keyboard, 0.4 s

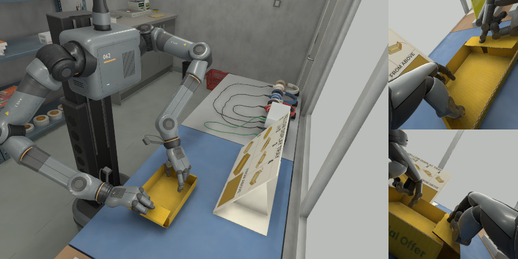R -78 659 496, 68 73 -2, 70 -66 -26, 0, tips 23 44 81, 23 47 124, 6 44 75, -13 40 67. L -6 687 646, -3 100 -3, -64 0 76, 46, tips 17 -4 122, 27 -89 124, 6 -44 75, -13 -40 67. Camera 1541, 6 56 82, 100 -10 0

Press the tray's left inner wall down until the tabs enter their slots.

R> a4 r34 s11 i3 l1 index 0 -1 -1 L> a1 f23 s3 k1 e3 j1
